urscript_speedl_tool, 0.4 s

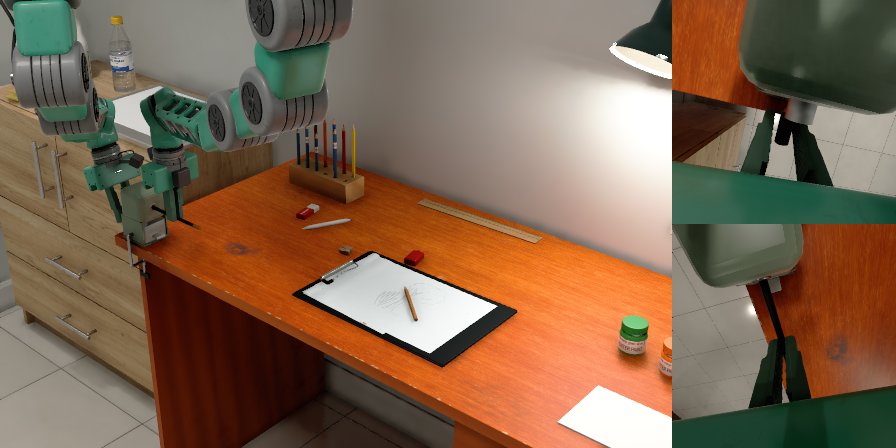R -348 924 1837, 1 100 0, 67 0 74, 7. L -474 979 1952, 25 94 -23, -67 0 -74, 24. Base. Camera 998, -1 45 89, 100 1 0

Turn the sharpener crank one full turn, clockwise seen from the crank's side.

speedl(in_tool([0.042, -0.002, 0.000, 0.00, 0.00, 0.00]), a=5) # right
rq_move(255) # right
speedl(in_tool([0.000, 0.000, 0.000, 0.00, 0.00, 0.00]), a=5) # left
rq_move(255) # left
set_base([0.000, 0.000, 0.000])
